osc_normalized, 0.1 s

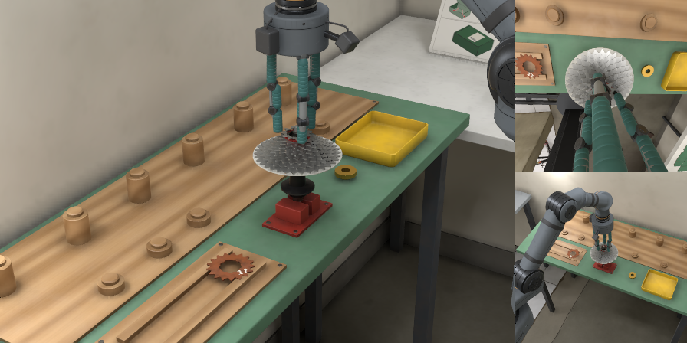R 621 -177 166, 0 0 -100, 71 -70 0, 48. Base. Camera -37 899 775, 50 -72 -48, -83 -55 -3

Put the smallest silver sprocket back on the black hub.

[-0.005, 0.000, -0.007, 0.000, 0.000, 0.000, 0.34, 0.000, 0.000, 0.000]
